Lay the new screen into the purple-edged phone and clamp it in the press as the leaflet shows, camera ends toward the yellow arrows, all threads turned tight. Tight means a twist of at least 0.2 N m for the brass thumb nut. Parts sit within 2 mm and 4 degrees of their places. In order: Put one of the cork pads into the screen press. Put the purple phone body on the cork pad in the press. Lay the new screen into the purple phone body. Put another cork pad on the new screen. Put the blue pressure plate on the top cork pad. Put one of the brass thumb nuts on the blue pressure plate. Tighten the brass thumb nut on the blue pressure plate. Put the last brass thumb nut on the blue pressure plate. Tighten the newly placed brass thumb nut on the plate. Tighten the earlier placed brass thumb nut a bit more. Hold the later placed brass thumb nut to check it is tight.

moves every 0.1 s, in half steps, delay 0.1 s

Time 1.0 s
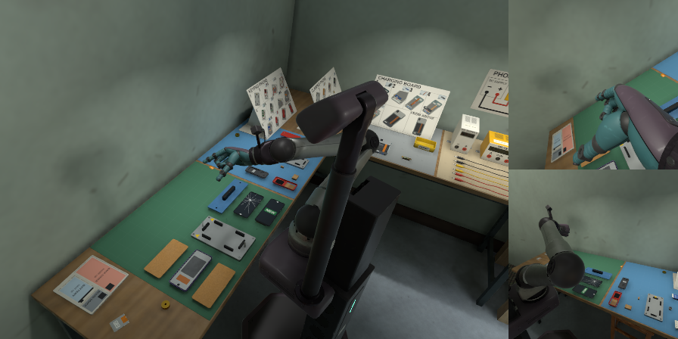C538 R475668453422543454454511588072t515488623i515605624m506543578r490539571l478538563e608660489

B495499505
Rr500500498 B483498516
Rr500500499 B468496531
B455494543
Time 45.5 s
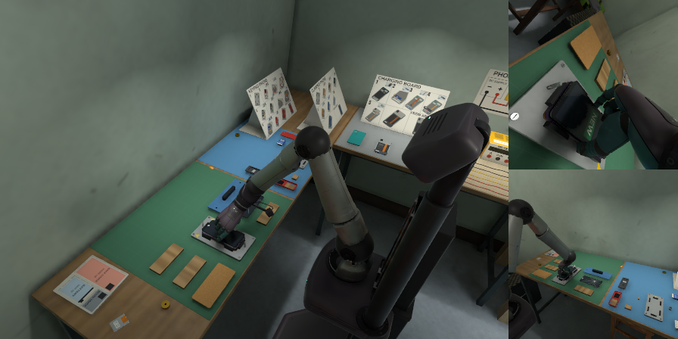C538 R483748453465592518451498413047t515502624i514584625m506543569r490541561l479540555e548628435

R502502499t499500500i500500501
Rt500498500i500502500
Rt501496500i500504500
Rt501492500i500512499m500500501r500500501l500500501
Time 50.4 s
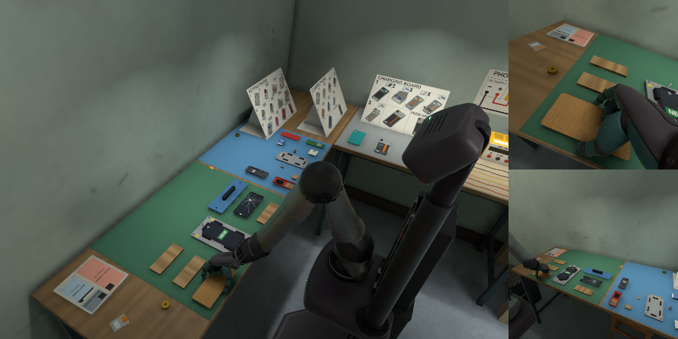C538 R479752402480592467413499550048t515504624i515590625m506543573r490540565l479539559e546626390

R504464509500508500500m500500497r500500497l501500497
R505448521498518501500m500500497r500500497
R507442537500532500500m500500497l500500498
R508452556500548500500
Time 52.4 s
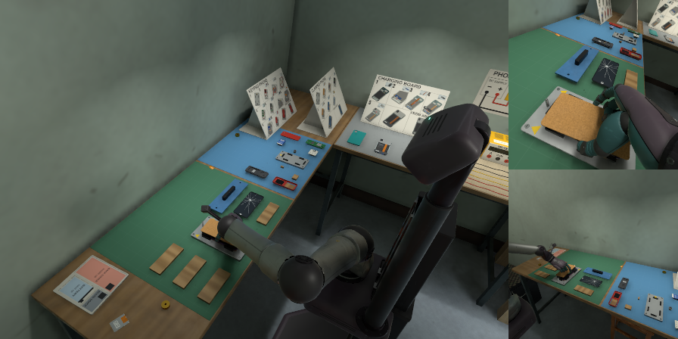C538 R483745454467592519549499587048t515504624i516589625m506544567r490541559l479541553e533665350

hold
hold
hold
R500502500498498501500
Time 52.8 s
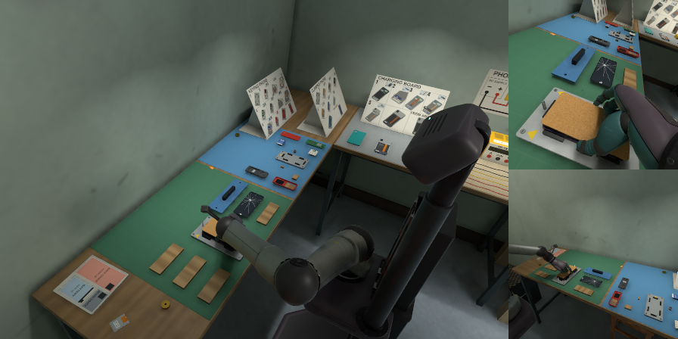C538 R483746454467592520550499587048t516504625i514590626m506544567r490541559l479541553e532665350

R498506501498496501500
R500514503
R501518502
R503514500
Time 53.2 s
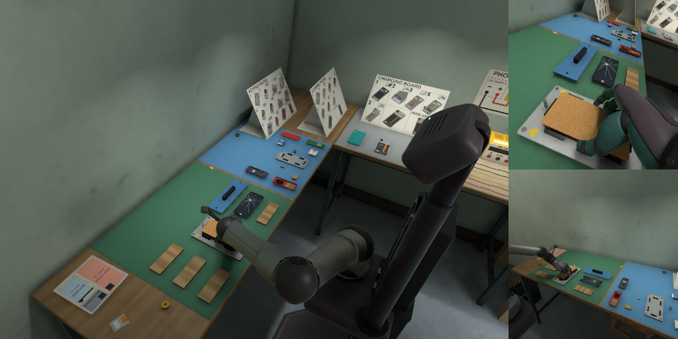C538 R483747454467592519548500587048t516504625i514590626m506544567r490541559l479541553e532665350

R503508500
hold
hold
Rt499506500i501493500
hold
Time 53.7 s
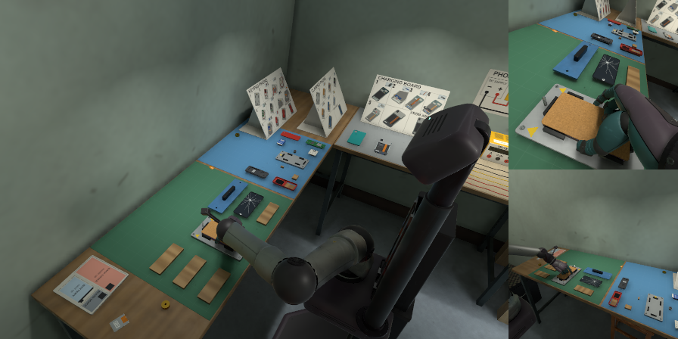C538 R483749454467592519548500588048t516504625i514590626m506544567r490541559l479541553e531666350

hold
Rt500503500i500497500
Rt501500500i499500500
Rt501498500i500502500
Rt500496500i500504500
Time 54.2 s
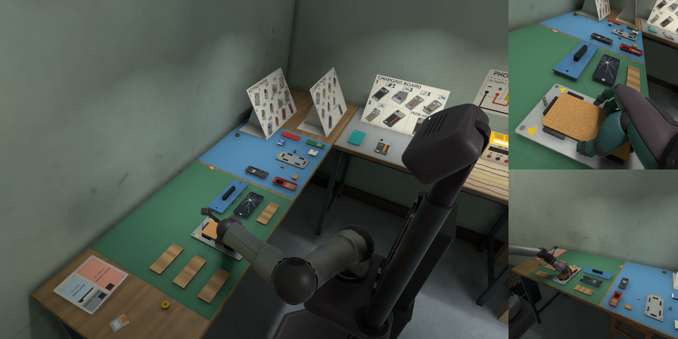C538 R483749454467592519548500588050t516503625i514591625m506544567r490541559l479541553e531666350

Rt500494500i501506500m500500502r500500502l500500502
Rt499495500m500499504r500498503
Ri500503500m500499505r500498503
Rm500500505r500498503l500500502
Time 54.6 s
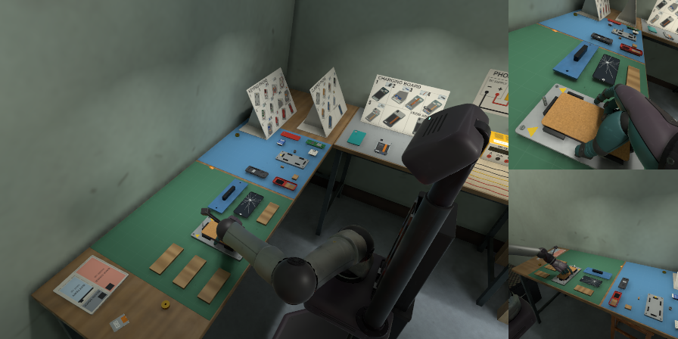C538 R483749454467592519548500588058t515497625i515597625m506543571r490540561l478541555e531666350

Rr500500502
Rr500500502l500500502
R503480500r500500502l500500502
R503448500r500500502
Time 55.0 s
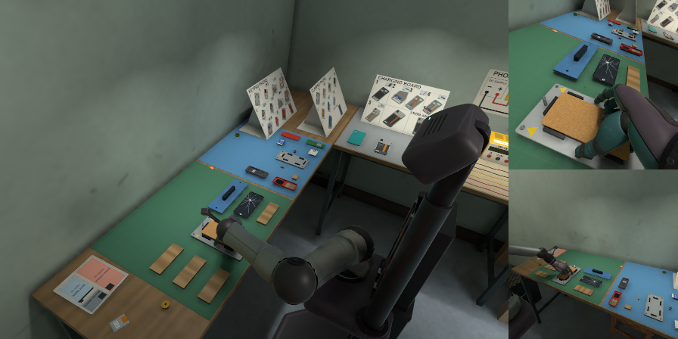C538 R483748454467592519548500588059t515496625i515597625m506544574r490539564l478540558e531665350

R503434500r500501502l501499502
R504450502m500500501
hold
hold
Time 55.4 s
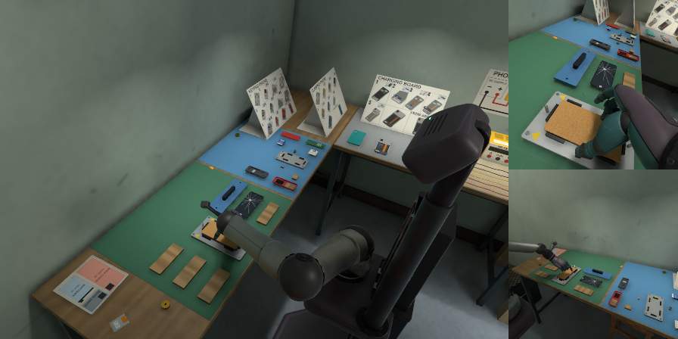C538 R483740454467592519548500588059t515496625i515597625m506544574r490540566l479540559e534661350

hold
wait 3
Rt500499500i501502500m500500504
Rt500496500i504504500m499504522
Rt500494499i506507499m498527543
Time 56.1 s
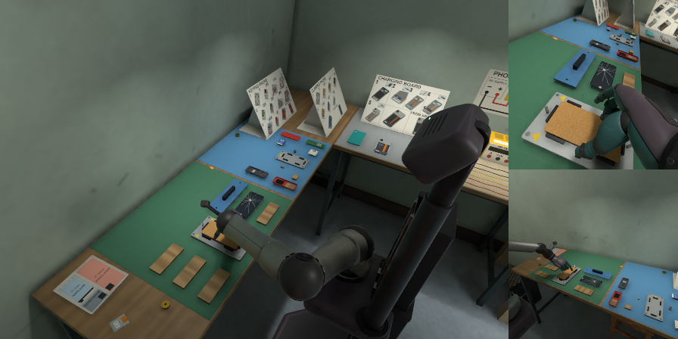C538 R483740454467592519548500588062t515495625i516599625m507544582r490540566l479539559e534661350

Rt500493499i507506499m498551543
Ri505504499m499551525
Rm503535507
Ri501501500m502517500
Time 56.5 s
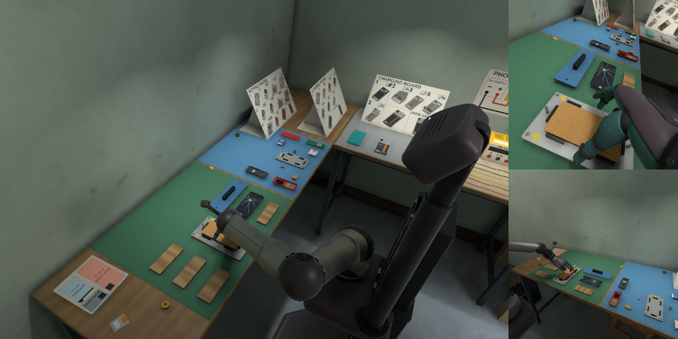C538 R483740454467592519548500588096t515488623i523605624m505598626r490540566l479539559e534661350

hold
hold
hold
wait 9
R502492543494468485500t500510502i500495501m500494500
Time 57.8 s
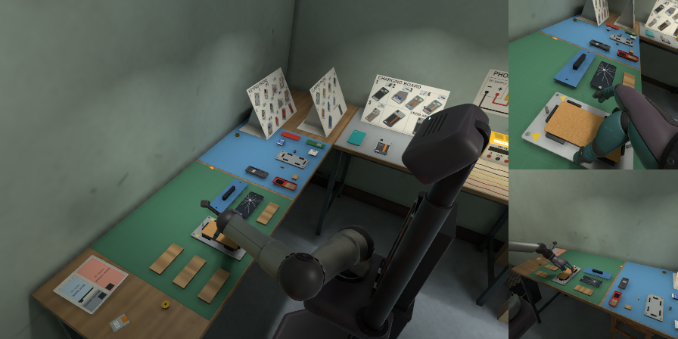C538 R483740454467592519548500588096t515488623i524606624m506606625r490540566l479539559e534661350

R502488588489436468500t500518501i500488501m500488500
R502486625489414454500t500516501i500487501m500488500
R500488633492404449500t500512500i500489500m500488500
R500490633500400448500t500514500i500489500m500488500
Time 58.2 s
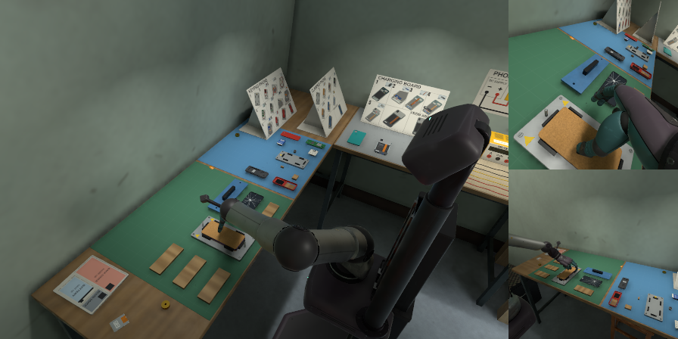C538 R483739467480598504517499599073t515505624i523593626m506594625r490540566l479539559e530644375

R499492632507400448500t500516500i500489500m500488500
R501492630514400451500i500489500m500488500
R501492628522400452500t500503500i500489500m500488500
R503494624528402457500t500501500i500495500m500495500
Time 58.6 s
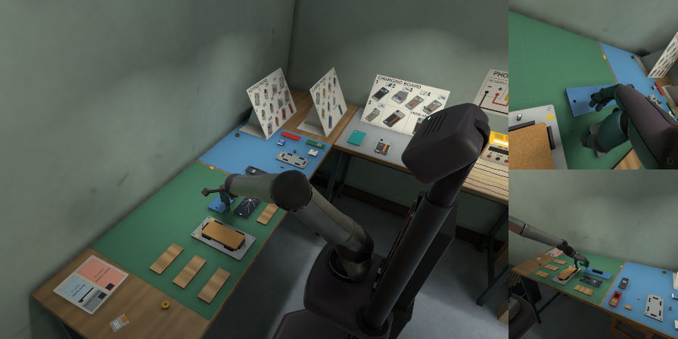C538 R484739489509600505461499592043t515521624i523579626m506578625r490540566l479539559e531635404

R503498616532406462500t500501500i500495500m500496500
R504508598530420471500t500503500i500498500m500499500r500500499
R504514576524436478500t500501500i500497500m500498500r499500500
R504514546516460488500t500504499i500497499m500498499r500500499l500500499
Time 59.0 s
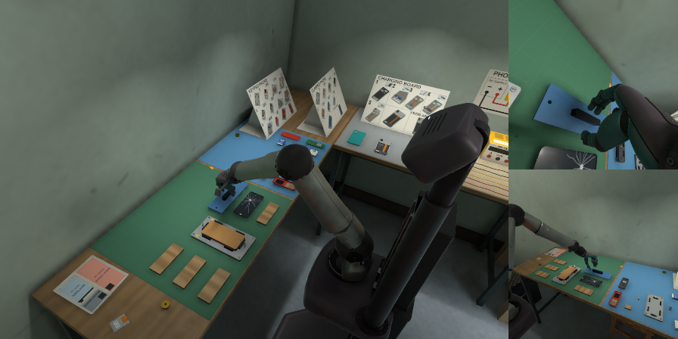C538 R485739508522593529421500561036t515522624i523573626m506573625r490540566l479539559e536633424

Rt500499500i500499500m500499500r500500501l500499500
Rt500499500
R501500502
hold
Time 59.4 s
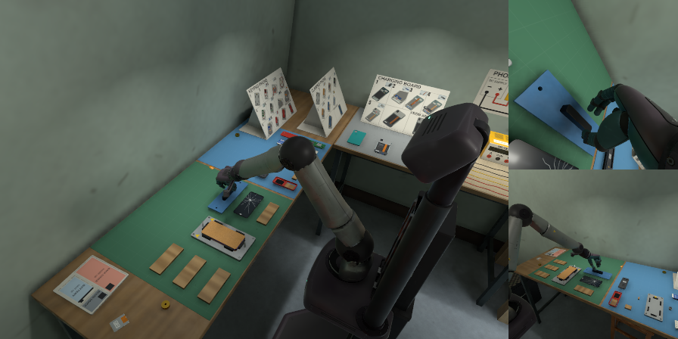C538 R485740513521591536414500550034t515522624i523572626m506572625r490540566l479539559e537633428

R501500502500500500500
Rr500500499
R500510500
R501526502500498500500
R500540503
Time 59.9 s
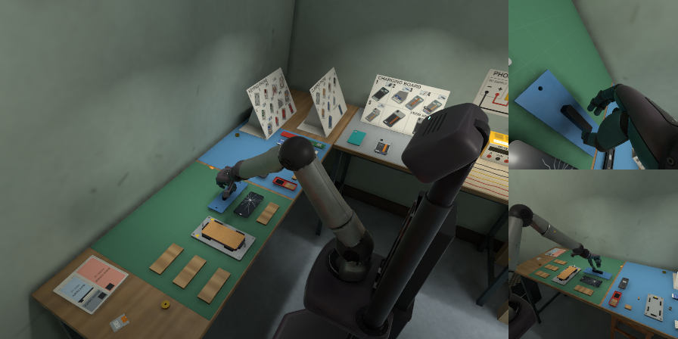C538 R485742513521591536413500550035t515522624i523572626m506572625r490540566l479539559e536634429

R501542502
R501534502
R502518499500500500500
hold
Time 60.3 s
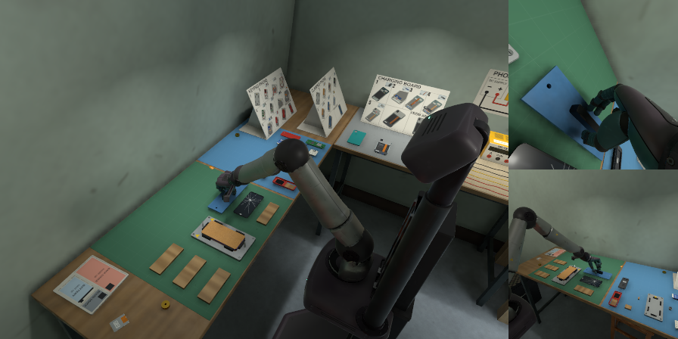C538 R485748513521591537413500549035t515522624i523572626m506572625r490540566l479539559e533637431

hold
hold
R503500500t500505500i500494500m500495500
hold
Ri500494500m500495500
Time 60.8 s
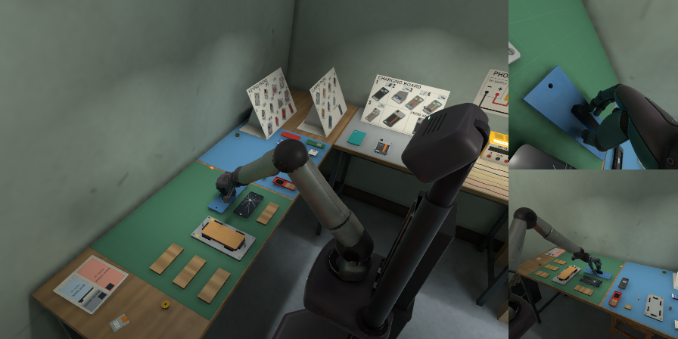C538 R484748513521591537413500549028t515525624i523568626m506568625r490540566l479539559e533637431

Rt500504500i501494500m500495500
Rt500504500i501494500m500495500
Rt500504500i500493499m500495500
Rt500504500i500493499m500495500
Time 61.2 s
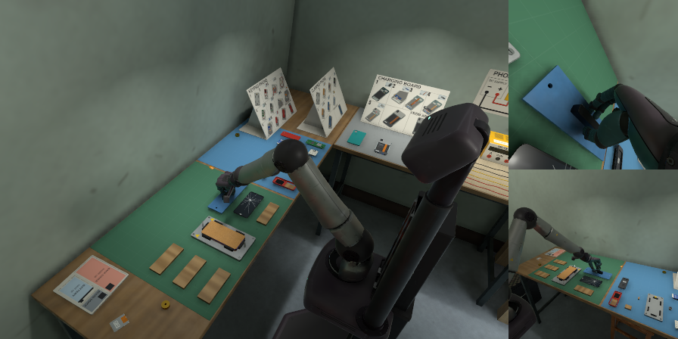C538 R484748513521591537413500549017t515530624i524561626m506562625r490540566l479539559e533637431

Rt500504500i500498500m500495500
Rt500504500m500495500
Rt500505499i499497499m500498499
Rt501515495i498491497m500493496r500501498l500501498
Rt503525490i498486495m500488494r500500497l501500497
R503496498t503526489i498485494m499487493r500500497l501501497
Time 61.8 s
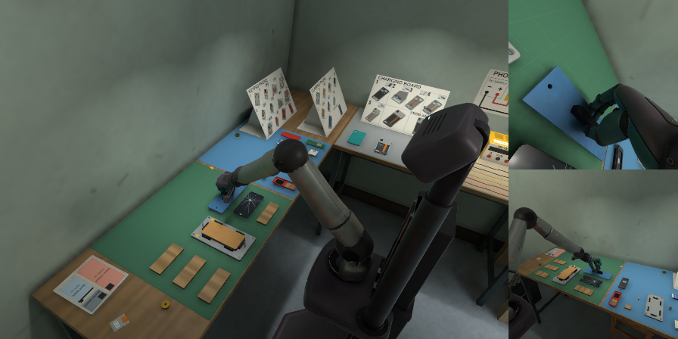C538 R484748513521591537413500549011t515533624i523559626m506559625r490540565l479539558e533637431

R503476493500496500500t503527489i497484494m499486493r500500497l501501497
R501456484500488500500r500500497
R502440469500476500500r500500497l500500498
R502440449500462500500r500500497l500500498
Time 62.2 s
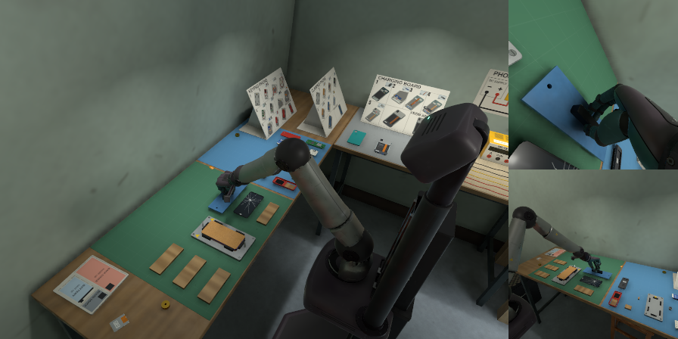C538 R485744512520591537411500546010t515533624i523558626m507559625r490540561l479540555e539633431

R504452430500448500500
R503464419500438500500r500501497l500501498
R503476412500434500500
R501484410498432501500
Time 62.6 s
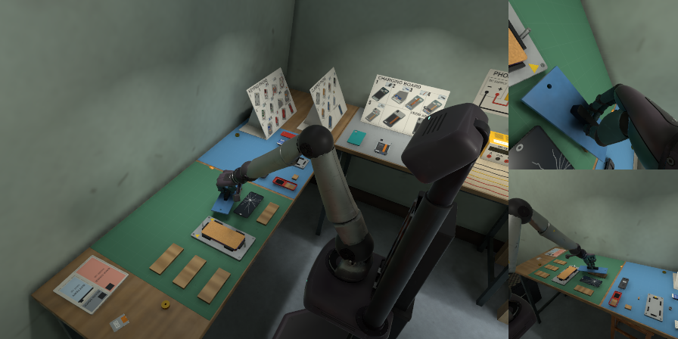C538 R485738501509591541402501519010t515533624i523558626m507559625r491541558l479541552e558625439

R500488411498430501500r499501499l500501499
R501490413500430503500
R501490410500430503500
R502492407500428503500i498485494r500502499
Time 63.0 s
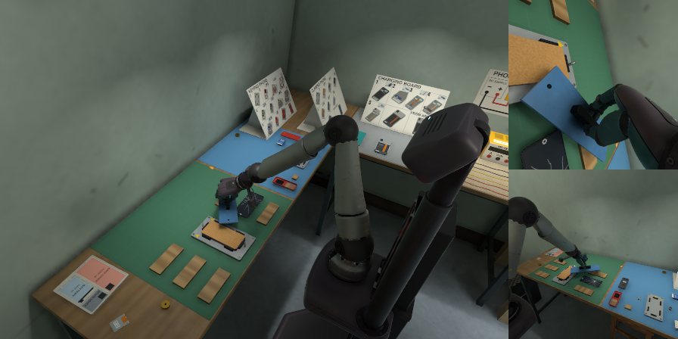C538 R484737486493591541402502480010t515533624i523558626m507559625r490542556l478542551e578629455

R501492406500426503500
R502494404497424502500
R501494406497424502500
R502498407497424502500
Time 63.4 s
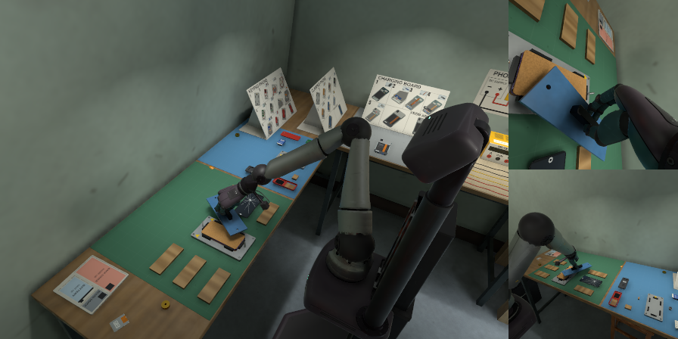C538 R484737472479591536415502447010t515533624i524558626m507559625r490543556l478542551e590639468

R501506416500432503500
R500514428498442501500
R501514450498460501500
hold
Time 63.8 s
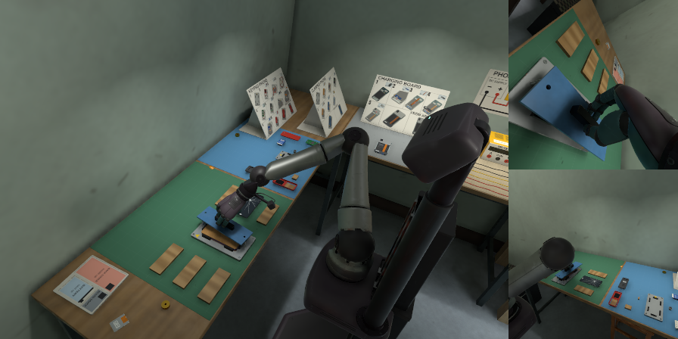C538 R483738457465591524445501416010t515533624i524558626m507559625r490543556l478542551e595658483

hold
hold
hold
hold
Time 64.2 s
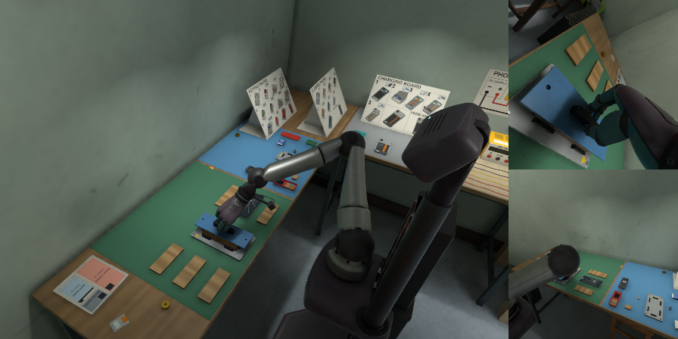C538 R483739454464591521450500413010t515533624i524558626m507559625r490543556l478542551e595660484

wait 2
R499500496497502500500
R498504494497504500500
R498508494
R499510496
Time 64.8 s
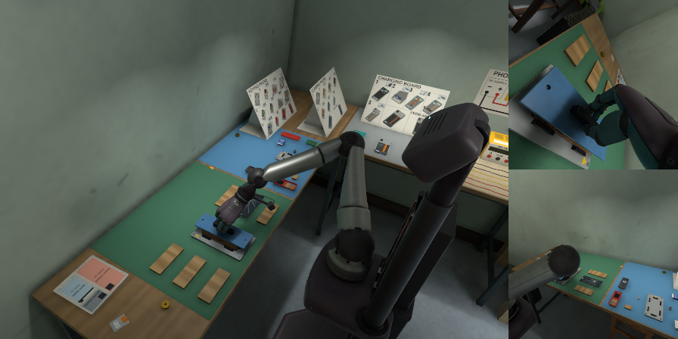C538 R483740454464591520449499414010t515533624i524558626m507559625r490543556l478542551e594660484

R502512499
R502514499
R502514499
R502512499
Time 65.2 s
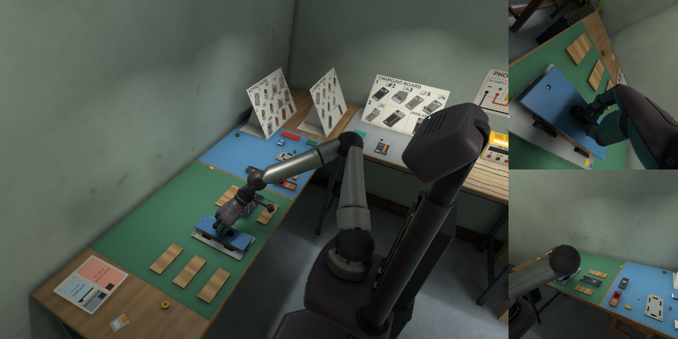C538 R483742454464591520449499414010t515533624i524558626m507559625r490543556l478542551e593661485

R502508499
R502504499
hold
hold
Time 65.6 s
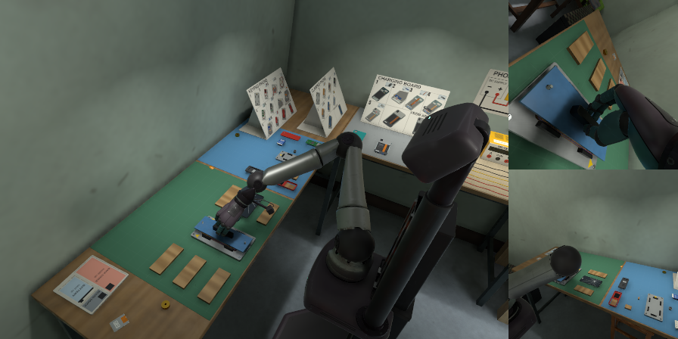C538 R483744454464591520449499414010t515533624i524558626m507559625r490543556l478542551e593662485

hold
R502500499t502514495i498493497m499493497
Rt501500500i500499500m500499500
Rt500498500i500502500m500502500
Rt500496500i500504500m500504500
Rt500491500i501511500m500511500r500499502l500499501
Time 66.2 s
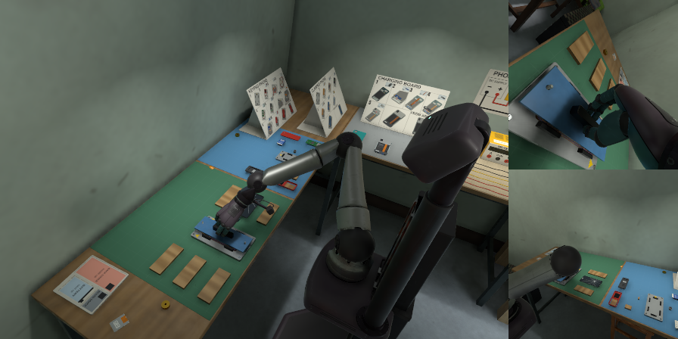C538 R483744454464591520449499414016t515530624i524560626m507561625r490543556l478542551e593662485

Rt500486500i500516500m500514500r500496503l500499503
Rt500491500i500517499r500499505l500499503
Rt500496500i499513499r500499503l501499506
Ri499503500r500501505l501499505
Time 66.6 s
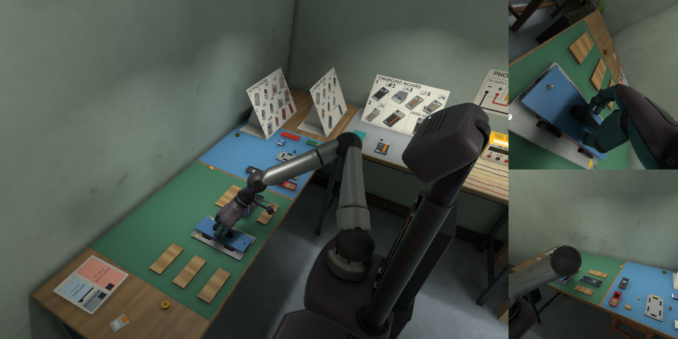C538 R483744454464591520449499414042t515519625i524577625m507574625r490541560l478541554e593662485

Ri499497501
Rt500501500i500495501r500501503
Rr500500502l500499501
R502498499i500498500
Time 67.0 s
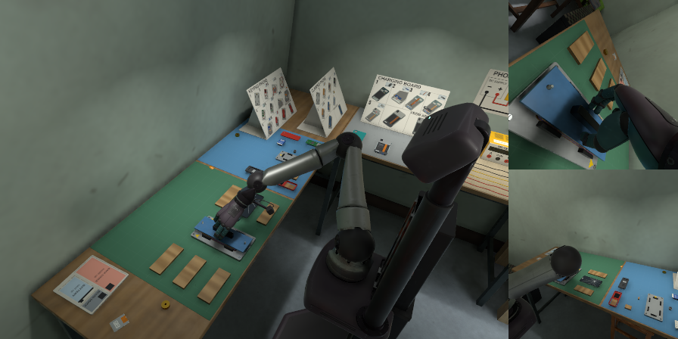C538 R483744454464591520449499414041t515519625i524575626m507575625r490541565l479539559e593662485

Rr500499501
R502480499r500499501
R502448499
R502434499
R502450499
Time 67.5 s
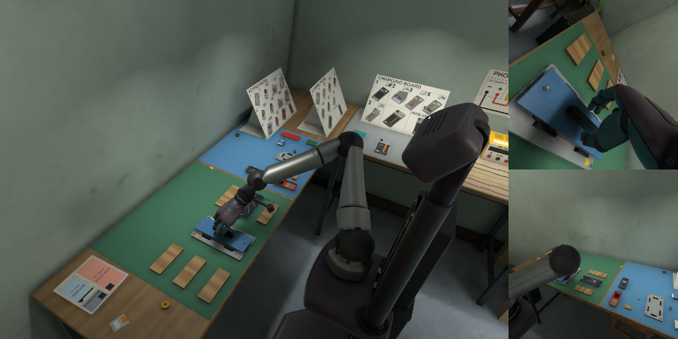C538 R483739454464591520449499414040t515519625i524574626m507575625r490540566l479539559e593661484

hold
hold
hold
hold
Rt500499500i500502500m499499500
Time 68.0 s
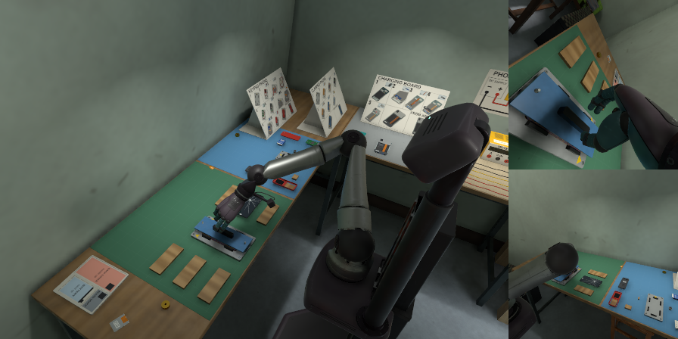C538 R483735454464591520449499414040t515519625i523574626m507575625r490540566l479539559e595658483

Rt500492501i499509501m499491497
Rt500481501i496520501m498476479
Rt500476500i494522500m500471459
Rt500477498i494518498m501480459
Rt500486497i495511497m501494476
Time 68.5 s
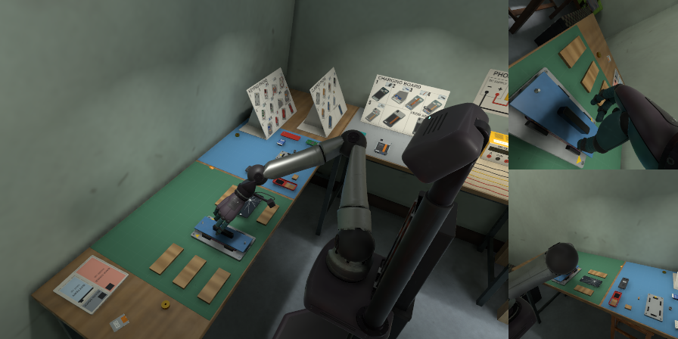C538 R483735454464591520449499414059t515498626i519597626m505546593r490540566l479539559e595658483

Rm500498491
Ri499503499m500500495
hold
hold
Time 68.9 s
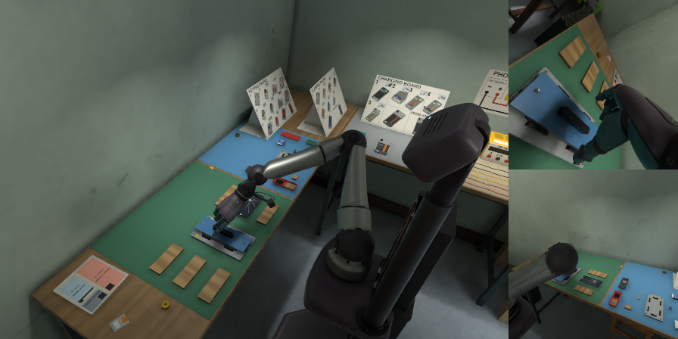C538 R483735454464591520449499414071t515488623i515605624m506543577r490540566l479539559e595658483

hold
R474502454495518494500t500517502i500489502
R445504411491536487500
R424508375488548484500t500514501i500486501
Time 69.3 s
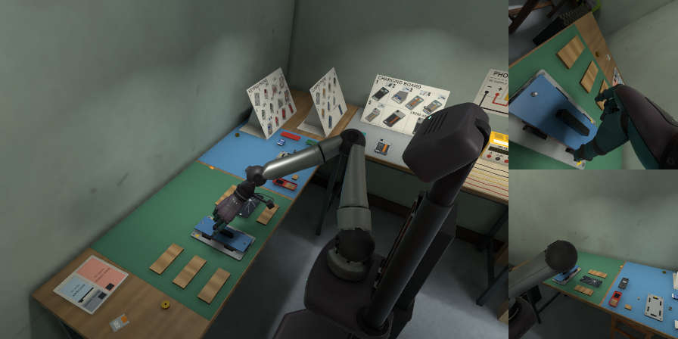C538 R480736448469593521442499418054t515501625i515596626m506543575r490540566l479539559e588652479

R420508365485552483500t500509499i500490499
R420504365485554486500t500510499i500490499
R421500370483554487500t500512500i500489500e362416336
R419496371483554490500t500503500i500497500e379440340
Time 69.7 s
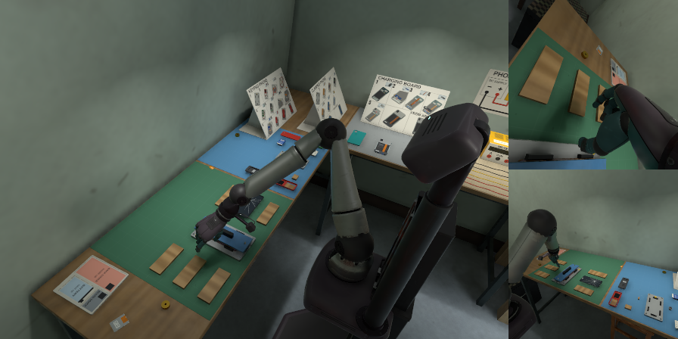C538 R467738427485597520421500439035t515513624i515582625m506543575r490540566l479539559e562633455

R422494371481554491500t500500501i500498500e395462349
R423494373483554493500t500502500i500495500e409476346
R424494375481552494500t500503500i500495500e418488347
R425500376482550496500t500504499i500495500e428500350
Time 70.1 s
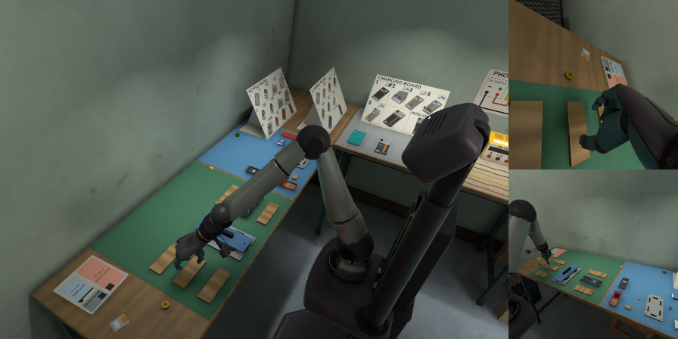C538 R454738405496599512406500466029t515516625i515577625m506543575r490540566l479539559e546628431

R426508381480550497500t500506499i500494499m500500499e432512354
R435522394483544497500t501516497i501484497m500500497r500500497l500501498
R448534412486538498500t500504500i500496500m500500499r499500500l500501500
R467532440490526500500t500496501i500505501m500500501r500500501l500500501
